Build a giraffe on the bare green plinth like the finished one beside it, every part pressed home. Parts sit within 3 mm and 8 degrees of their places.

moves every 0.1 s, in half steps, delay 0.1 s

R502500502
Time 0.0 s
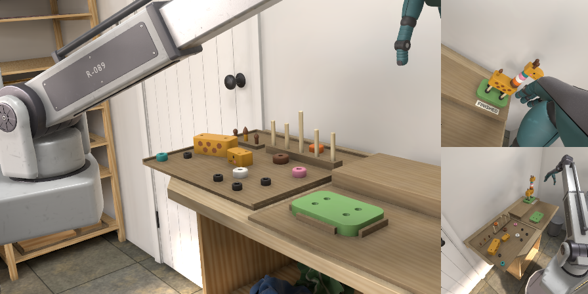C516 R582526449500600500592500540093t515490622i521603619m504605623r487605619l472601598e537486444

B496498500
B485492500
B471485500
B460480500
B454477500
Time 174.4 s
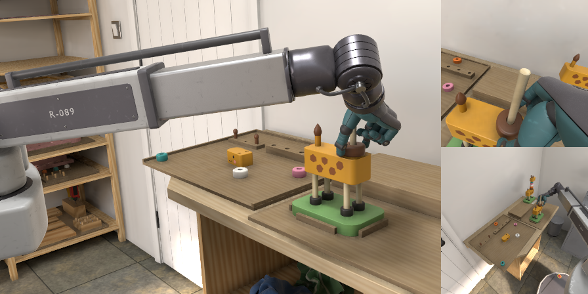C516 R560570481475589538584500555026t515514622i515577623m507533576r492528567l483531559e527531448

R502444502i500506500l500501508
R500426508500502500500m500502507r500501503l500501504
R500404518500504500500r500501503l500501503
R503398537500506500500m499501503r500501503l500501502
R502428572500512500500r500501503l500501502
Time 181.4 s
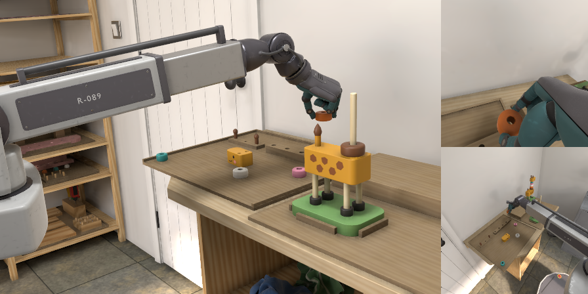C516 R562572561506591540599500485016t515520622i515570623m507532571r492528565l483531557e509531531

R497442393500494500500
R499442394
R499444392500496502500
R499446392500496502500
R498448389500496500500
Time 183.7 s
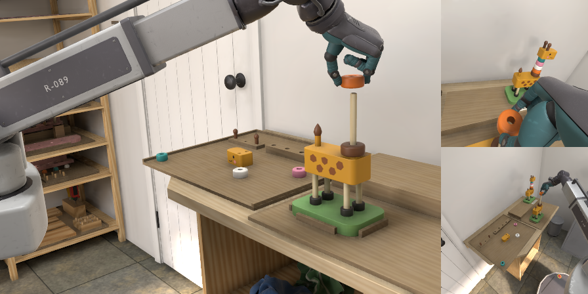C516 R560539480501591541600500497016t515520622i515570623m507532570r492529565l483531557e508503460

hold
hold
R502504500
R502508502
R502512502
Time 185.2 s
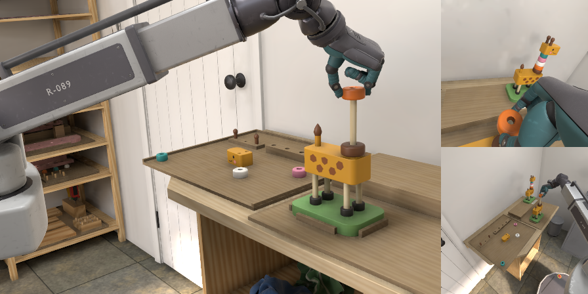C516 R560545481501591541600500497016t515520622i515570623m507532570r492529565l483531557e508508460

R502524500
R502538500
R500546500
R500556500
R502560500
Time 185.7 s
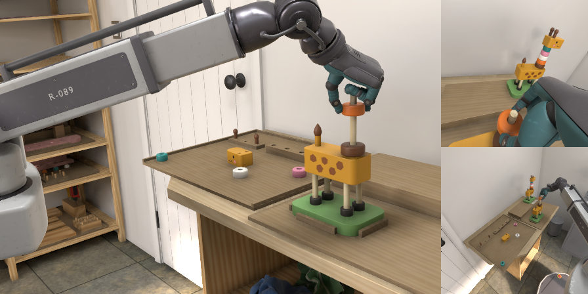C516 R560553480501591541600500497016t515520622i515570623m507532570r492529565l483531557e508514460

R502556500
R502544500t501513497i501486497
R500530500t500504499i500495499r500500499
R500520502t500499500i500501500r500499500
R502510502r499500500
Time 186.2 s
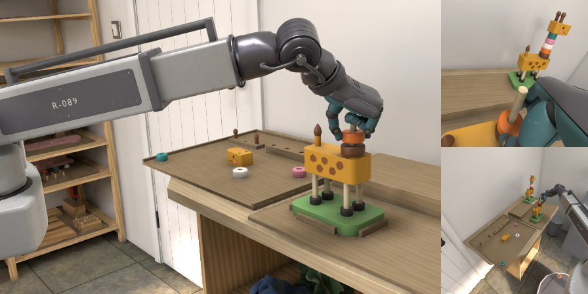C516 R560565480501591541600500497017t515519622i515570623m507532570r492529565l483531557e507525460

R502504500t500499500i500501500r500501500
Ri500501500r500501500
Rt500497500i500503500r500500499
Rt500494500i500508500m500500504r500500503l500499504
Rt500493500i500509500m500501507r500499505l499500504
Rt500496500m500502509r500499506l499500509
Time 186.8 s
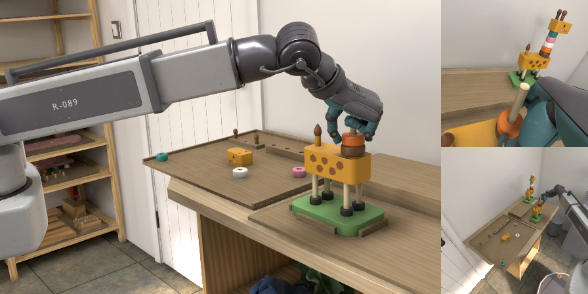C516 R560566480501591541600500497023t515516622i515575623m507532571r492529566l483531557e507526460

Rt500500501m499503509r499502507l500500505
R502486502t500502500m499503509r500501504l500500506
R502468502m500501503r500501503l500500505
R499446504500498500500m500501503r500501503
R494428509500496500500m500501503l500501502
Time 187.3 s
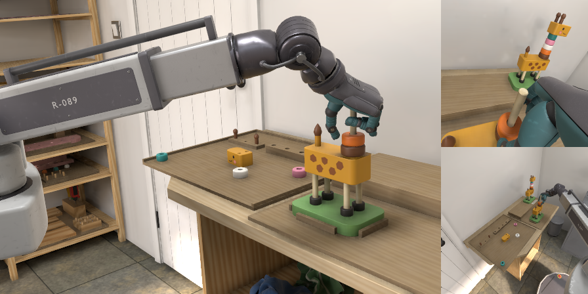C516 R560563481501591541600500497030t515513622i515582623m506535583r492530575l482531567e507524460

R482414531498490500500l500501502
R469416555498484500500r500501501
R451444580498476502500l500501502
R439482598496468501500
R439522602496466499500
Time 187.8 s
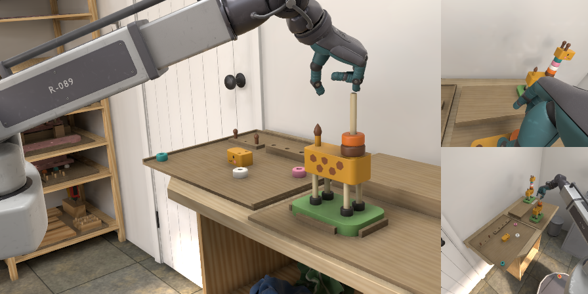C516 R553544492497592539600500509030t515514622i515582623m506536586r492531578l482532570e504507467

R441552598498468500500
R442568594498470502500
R443574592498470500500
R443576592498470500500
R443576591498470500500
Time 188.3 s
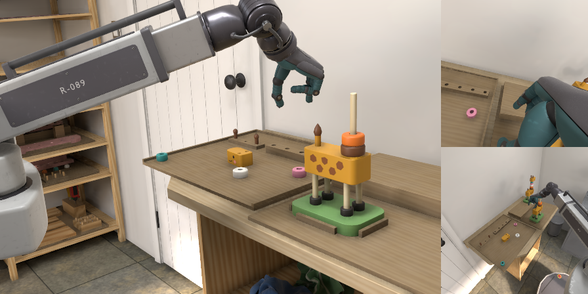C516 R536556517487593533593500537030t515514622i515582623m506536586r492531578l482532570e494517485

R445578589498472500500
R445578589498472500500
R445580589498472500500
R448580585498472498500
R452576578498476498500
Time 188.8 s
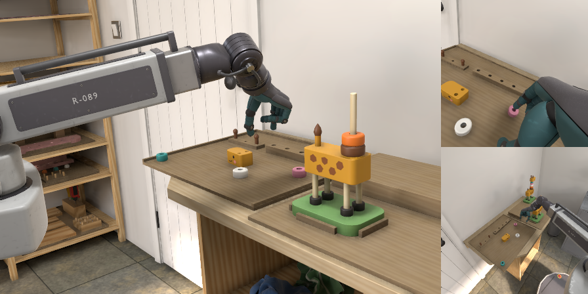C516 R520577541480594526580500560030t515514622i515582623m506536586r492531578l482532570e487534502

R458568569498478498500
R469558553498482500500
R478548538500488500500
R487532524500494500500
R494518511500496500500
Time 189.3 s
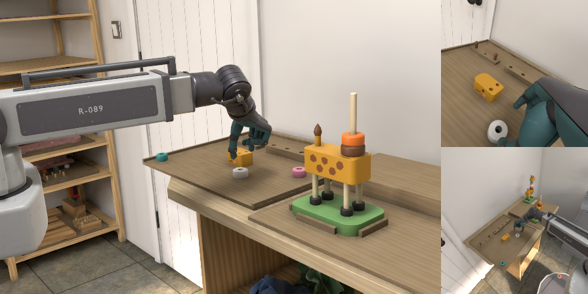C516 R510594558477595520567500574030t515514622i515582623m506536586r492531578l482532570e482547515

R497508504
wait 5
R502500498
hold
hold
hold
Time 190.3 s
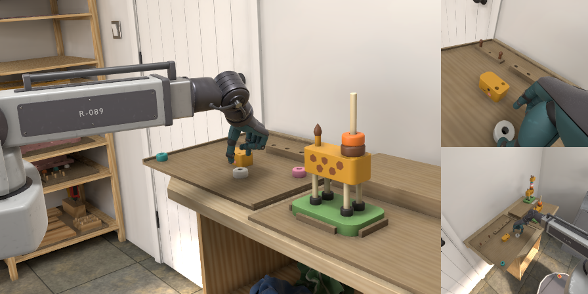C516 R508596559477595520566500575030t515514622i515582623m506536586r492531578l482532570e482549516

R502510498
R501522496
R501530496
R500534498502500500500
R502530498
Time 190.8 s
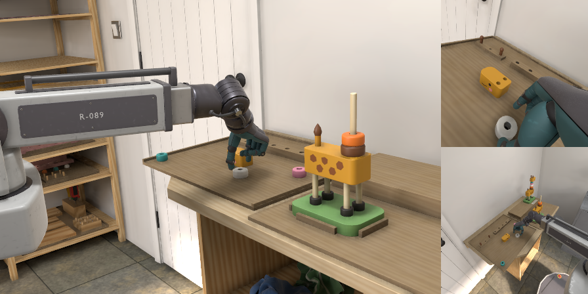C516 R508601559477595520566500575030t515514622i515582623m506536586r492531578l482532570e482552515

R502526498
R502518500
R500512500
hold
hold
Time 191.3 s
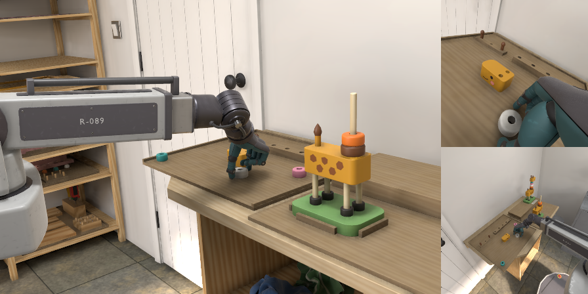C516 R508606559477595521566500575030t515514622i515582623m506536586r492531578l482532570e482557515

R502500498
hold
Ri500498500
Rt500504500i500494500
Rt500507500i500491500
Rt500510500i500489500
Rt500508500i500495500
Rt500506500i500495500
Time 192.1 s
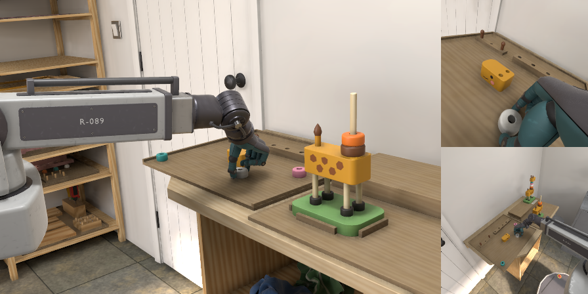C516 R508606559477595521566500575018t515521622i515572623m506536586r492531578l482532570e482557515

Rt500496500i500495500
Rt501502498i502487498m500499497r500499497l501500498
Rt501510496i502481496m500498496r500499496l502499496
Rt501516496m500498496r500499496
R502498500t502521495i502485497m500498496r500499496l502499496
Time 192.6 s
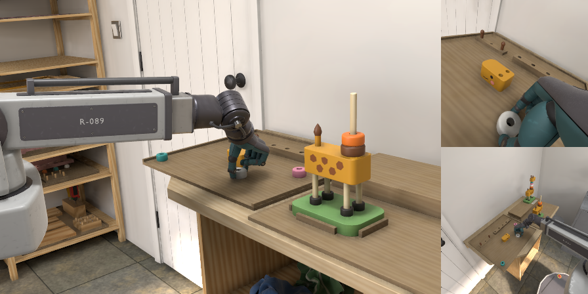C516 R508606559477595521566500575017t515518621i515566622m506535583r492531576l482532568e482557515

R502490498m500498496r500499496l502499496
R503478496t501519496i502484497m500499496r500499496
R508460491500502500500t501517496i502481496m500499496r500499496l501499496
R514446482500504500500t501516496m500499496r500499496
R526436462500508500500t501516496i503484496m500499496r500499496l500500497
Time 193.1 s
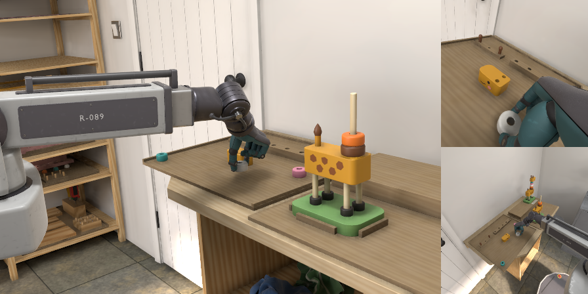C516 R509600558477595521567500574015t515520622i515567623m506533578r492529571l484530562e482553515

R538428442500514500500t500514497i502486497m500499496r500499496
R547424428500516500500m500499496r500499496l500501498
R553422421500516500500t501518495i502484496m500500496r500500496
R555422417500518502500l500501499
R555424417500518502500i503483496m500501498l500501499
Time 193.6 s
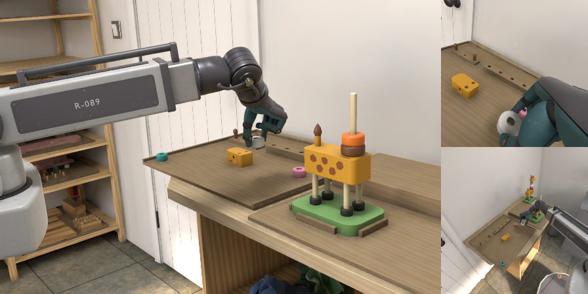C516 R520580541480595524576499565014t515520622i515567623m507532572r492528566l483531558e487538503

R555424417500518500500m500500498r500500497
R558426416498520500500
R558428414498520500500
R558428414500520500500
R558430414500518500500
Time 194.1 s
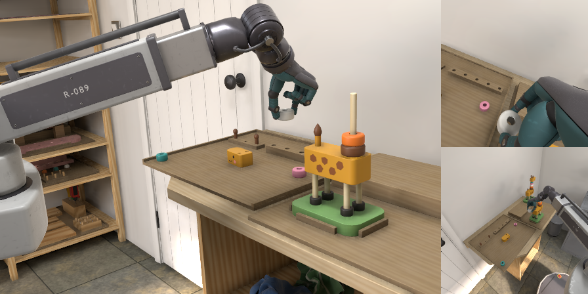C516 R535559518485595527586500550014t515521621i516567623m507532570r492528564l483531557e496521487

R558432414500518500500
R559434412498520500500
R559438412498520500500
R555448417500520500500
R552460425500518500500
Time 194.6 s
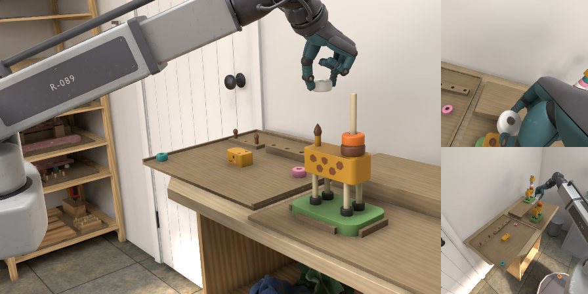C516 R551541494490595529594500534014t515521621i516567623m507532570r492528564l483531557e507505470

R543480439498514500500
R532498453498510500500
R520508469500508500500
R513510484
R507506495
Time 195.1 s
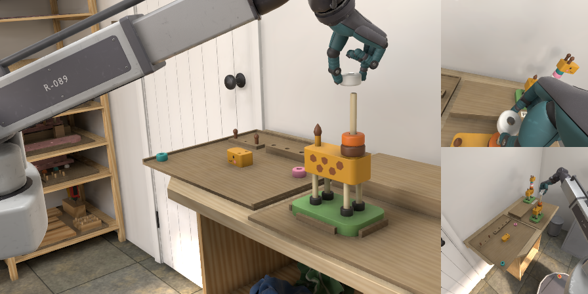C516 R559538481492595530597500524014t515521621i516567623m507532570r492528564l483531557e514500459

hold
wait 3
Rt503517496r499501499
R500502502
hold
R502500502
